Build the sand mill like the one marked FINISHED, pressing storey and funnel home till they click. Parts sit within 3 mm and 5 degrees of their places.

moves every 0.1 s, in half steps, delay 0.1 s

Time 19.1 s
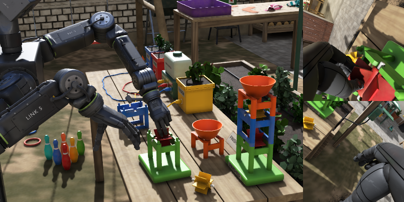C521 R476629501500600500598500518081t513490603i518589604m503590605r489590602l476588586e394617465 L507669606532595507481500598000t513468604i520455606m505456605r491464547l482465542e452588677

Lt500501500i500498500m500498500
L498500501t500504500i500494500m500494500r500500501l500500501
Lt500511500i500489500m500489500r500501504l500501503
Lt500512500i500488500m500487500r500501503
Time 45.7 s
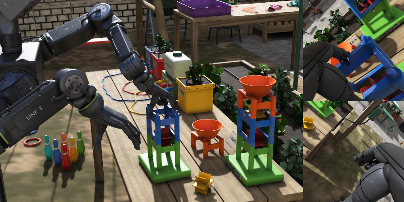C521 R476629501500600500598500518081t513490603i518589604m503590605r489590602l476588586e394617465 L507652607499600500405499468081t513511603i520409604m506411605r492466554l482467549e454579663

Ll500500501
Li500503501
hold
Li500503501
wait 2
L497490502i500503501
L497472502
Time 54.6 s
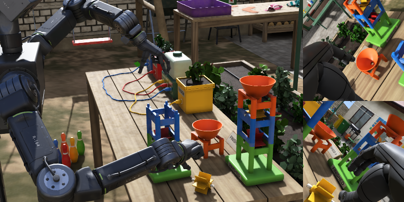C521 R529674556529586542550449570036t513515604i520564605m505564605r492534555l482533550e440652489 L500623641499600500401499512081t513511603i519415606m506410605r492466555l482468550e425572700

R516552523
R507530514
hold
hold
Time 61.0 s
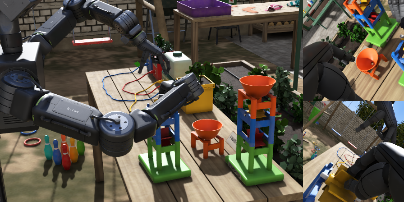C521 R508640605476586545474450583000t513534603i520542605m505543604r491536547l482535543e474628517 L500623641499600500401499512081t513511603i519415606m506410605r492466555l482468550e425572700

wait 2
R499500498
R499504498
R499508498t506538473m498481487
R497512499
R497514499
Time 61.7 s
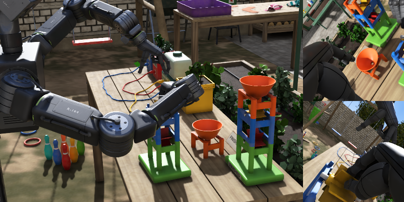C521 R508641605476586545474450583000t513534603i520542605m505543604r491536547l482535543e474629517 L500623641499600500401499512081t513511603i519415606m506410605r492466555l482468550e425572700

R497514499
R497514499
R497512499
R497510499
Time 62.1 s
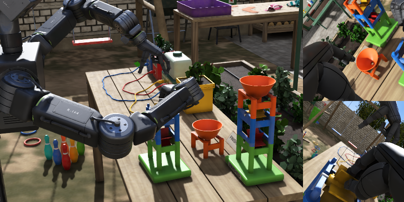C521 R508644605476586545474450583000t513534603i520542605m505543604r491536547l482535543e474630517 L500623641499600500401499512081t513511603i519415606m506410605r492466555l482468550e425572700

hold
hold
R497502499t504532480i494481489m498484490 Lt499498501i501500500m500502500
Rt501514495i498492497m499493497 Lt499492501i500506500m500508500
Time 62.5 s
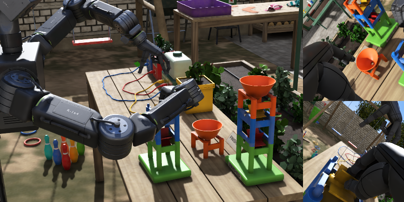C521 R508645605476586545474450583000t513534603i520542605m505543604r491536547l482535543e474630517 L500623641499600500401499512081t513511603i520415606m506411605r492466555l482468550e425572700

Rt500499500i500501500m500501500 Lt500488501i500509500m500512500
Rt500499500 Lt500488501i500508499m500512500
Rt500499499i500502499m500502499 Li500508499m500512500
Rt500499500i500502500m500502500 Lt500496499i500510500m500512500
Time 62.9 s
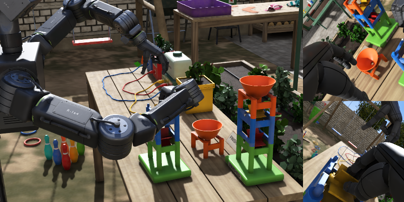C521 R508645605476586545474450583001t513531603i520544605m505545604r491536547l482535543e474631517 L500623641499600500401499512058t512496606i520426605m506425605r492466555l482468550e425572700

Rt500496500i500506500m500505500r500500501l500500501 Lt500497498i500512500m500512500
Rt500488501i500513500m500511501l500500502 Lt500492499i500511500m500511500
Ri499513500m500512501r500498505l500499502 Lt500490500i500505500m500505500
Rr500499503l501498505 Lt500488500i500503500m500504500
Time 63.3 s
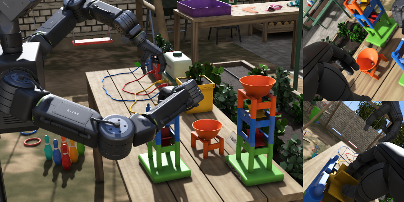C521 R508645605476586545474450583017t513525604i520555605m505555605r491535549l481535545e474631517 L500623641499600500401499512038t512489604i520439605m506439605r492466555l482468550e425572700

Rt500493501i500506500m500506500 Lt501491499i500506499m500505499
Rt500493501i500505500m500504500r500500502l500500503 Lt500501500i500501500m500501500
Rt500492501m500504500l500500502 Lt500498500
Rt500491502 Lt501485497i499506499m499506498r500500499l500499499
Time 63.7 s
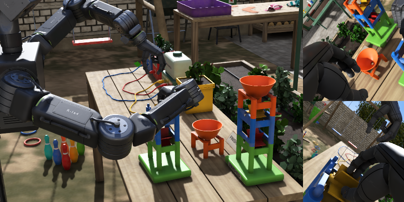C521 R508645605476586545474450583024t513523603i519560605m505560605r491534553l482533549e474630517 L500623641499600500401499512030t513484604i520441605m506441605r492466555l482468550e425572700

R499500498t500490502i501503501r500500502 L500500500t500499500i500499500m500499500r500501500l500500501
R501484494m500502501 L508512504497504492500t500502500l500500501
R504468485t499490501r500500502 L520528508494508485500t499506501m500496501r500500501
R503452462m500500501 L531550513492514474500
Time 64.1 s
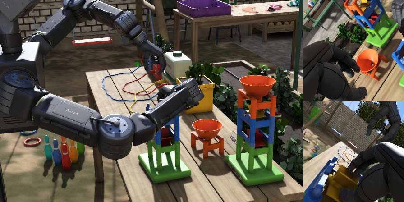C521 R508643604476586545474450583034t513515605i520562606m505562605r491534555l482533550e474630517 L502625642503600498401503514028t513480604i520441605m505441605r492467555l482467550e425574701

R496446435t500502500i500498500m500498500 L540564516488518465500
R486460410t500505500e475482432 L544572518486520459500
R478478391t500505499e464490420 L547576519485522457500
R473492383e456492416 L548578520485522457500
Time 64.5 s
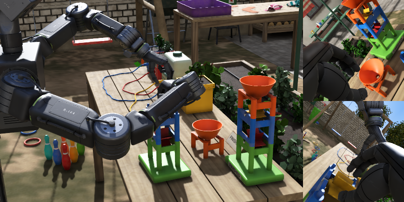C521 R507636591477586545475450583030t513517605i520560606m505560605r491534555l482533550e471627507 L511636644523597490406525523028t512481604i520440605m505440605r492466556l482467550e425586706

R471498381e452480414 L550580519485522457500
R474498392t500501500e455476424 L550580519485522457500
R475498403 L550580519486522456500
R478498423 L549582522485522454500
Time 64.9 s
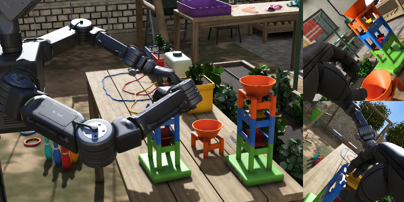C521 R503635572477586545475450583029t513519604i520560606m505560605r491534555l482533550e462624493 L520649647544587477419549532029t512481604i520440605m505440605r492466556l482467550e425604710

R483500441 L550584524486522456500
R489500464 L549590522487520460500
L549594517489516466500
L540588509491510477500
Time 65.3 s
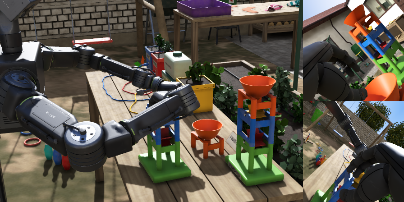C521 R501635565476586545474450583028t513519604i520560606m505560605r491534555l482533550e458623488 L530662649558573465437568537029t512481604i520440605m505440605r492466556l482467550e425631706

L530572501
L518546497
hold
L502506499499498498500
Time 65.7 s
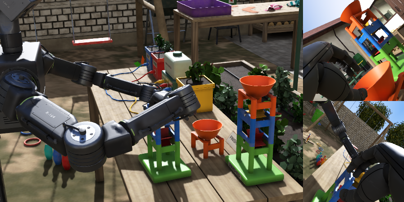C521 R501635564476586545474450583028t513519604i520560606m505560605r491534555l482533550e458623488 L534672649561569462441572536029t512481604i520440605m505440605r492466556l482467550e426643699

hold
hold
L497498499
L501506497
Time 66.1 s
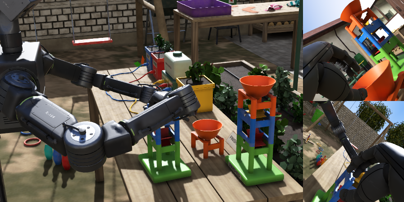C521 R501635564476586545474450583028t513519604i520560606m505560605r491534555l482533550e458623488 L534672649562569462441573536029t512481604i520440605m505440605r492466556l482467550e426643699

L508522494
L516538489
L521548485
L521550485
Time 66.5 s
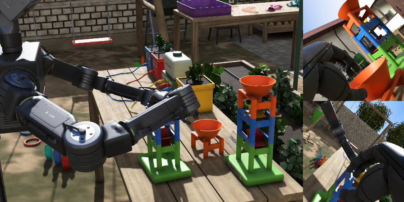C521 R501635564476586545474450583028t513519604i520560606m505560605r491534555l482533550e458623488 L537677647562569462441573536029t512481604i520440605m505440605r492466556l482467550e428647695

L518542487
L513532491
hold
hold
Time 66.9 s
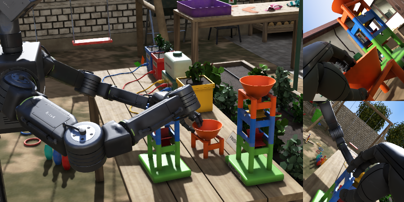C521 R501635564476586545474450583028t513519604i520560606m505560605r491534555l482533550e458623488 L540683645562569462441573536027t512479604i520440605m505440605r492466556l482467550e431650689

hold
Lt500503501
Lt500504501
Lt500505501
Lt500506501
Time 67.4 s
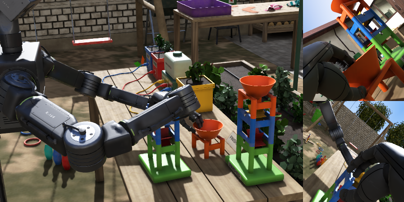C521 R501635564476586545474450583028t513519604i520560606m505560605r491534555l482533550e458623488 L540684645562569462441573536025t513478604i520440605m505440605r492466556l482467550e431650689

Lt500499501i500505500m500504500
Lt500498501m500505500
Lt500497501i500505500m500505500
Lt500497500i500505500m500505500
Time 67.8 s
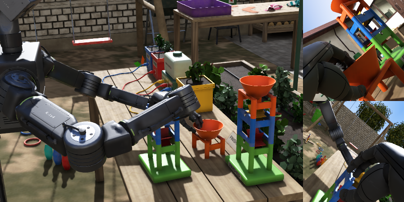C521 R501635564476586545474450583028t513519604i520560606m505560605r491534555l482533550e458623488 L540684646562569462441573536018t513475605i520445605m505445605r492466556l482467550e431650689

Lt500496500i500505500m500505500
L497498499t500495500i500506500m500505500
Lt500495500i500501500m500505500
Lt500495500m500499500
